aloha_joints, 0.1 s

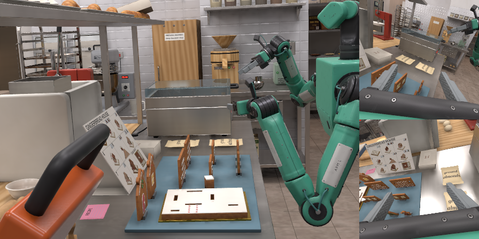R joints 19 69 29 141 -99 89 40, 437 -372 382, 82 21 -53, 16 -98 -14, 110. L joints 21 11 -6 138 -109 75 -11, 457 49 295, 35 -93 -9, -93 -36 8, 87. Torso joints 685. Base. Camera 493 1798 582, 11 -98 -19, -99 -11 -5
[0.366, 0.191, -0.111, 2.414, -1.905, 1.317, -0.197, 0.79, 0.337, 1.200, 0.514, 2.468, -1.730, 1.555, 0.705, 1.00, 0.685, 0.000, 0.000, 0.000]

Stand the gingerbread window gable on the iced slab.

[0.407, 0.257, -0.074, 2.336, -1.792, 1.364, -0.251, 0.43, 0.338, 1.203, 0.511, 2.469, -1.730, 1.553, 0.706, 1.00, 0.685, 0.000, 0.000, 0.000]
